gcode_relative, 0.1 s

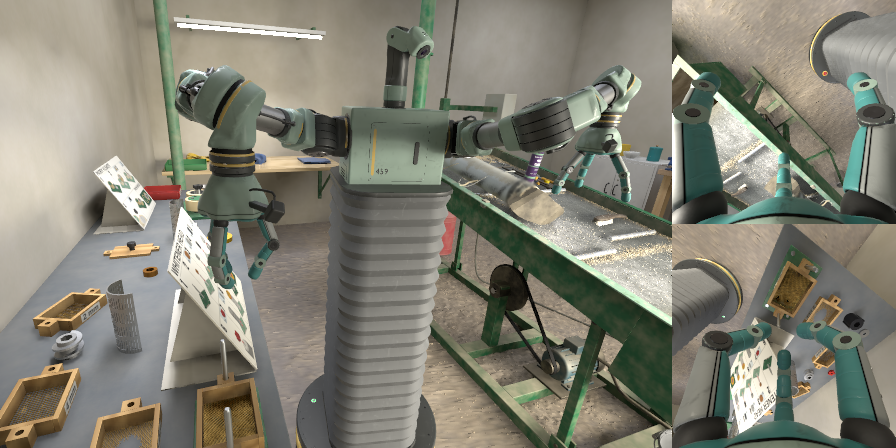R 573 -381 323, 1 -3 -100, 18 -98 3, 34, tips 0 -25 147, 21 13 146, -21 12 146. L 294 438 378, 0 -1 -100, 0 -100 1, 142, tips 0 82 147, 71 -41 147, -71 -41 147. Base. Camera 1075 -312 572, -93 15 -33, 14 99 3

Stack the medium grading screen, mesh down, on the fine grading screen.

T1 G91 G1 X0.0 Y-1.0 Z-0.4 A0.0 B0.0 C0.0 S34.1
T2 G91 G1 X0.1 Y-1.0 Z0.3
M100 (base) -4.9 -13.8 -2.2
